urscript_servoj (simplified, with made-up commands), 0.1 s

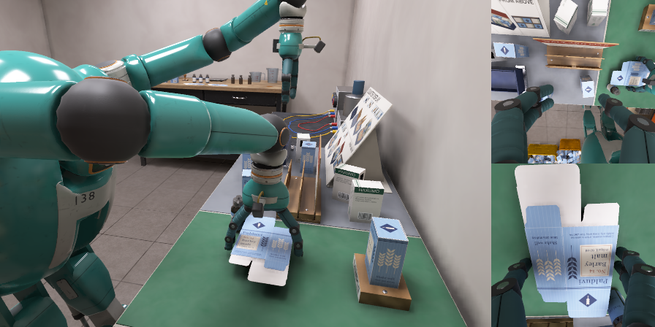R joints 109 33 -90 78 -81 76 66, 523 -10 29, 0 -1 -100, -100 -1 0, 125, tips 0 -71 146, 12 70 147, -12 70 147. L joints 114 67 -64 77 -77 112 -50, 531 272 295, 0 0 -100, 0 -100 0, 67, tips 0 47 146, 12 -37 147, -12 -37 147. Torso joints 446. Base. Camera 599 -563 411, -19 92 -35, 98 21 1
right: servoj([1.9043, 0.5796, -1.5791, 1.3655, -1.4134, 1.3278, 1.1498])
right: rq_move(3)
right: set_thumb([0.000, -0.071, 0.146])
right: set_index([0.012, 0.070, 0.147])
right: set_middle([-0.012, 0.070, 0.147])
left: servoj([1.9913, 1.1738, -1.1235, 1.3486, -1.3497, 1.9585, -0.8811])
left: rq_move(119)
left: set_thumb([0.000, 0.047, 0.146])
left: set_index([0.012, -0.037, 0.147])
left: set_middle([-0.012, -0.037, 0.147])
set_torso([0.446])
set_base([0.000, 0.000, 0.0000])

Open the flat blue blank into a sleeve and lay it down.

right: rq_move(2)
left: rq_move(155)
left: set_thumb([0.000, 0.039, 0.146])
left: set_index([0.012, -0.026, 0.147])
left: set_middle([-0.012, -0.026, 0.147])
set_base([0.000, 0.000, -0.0001])
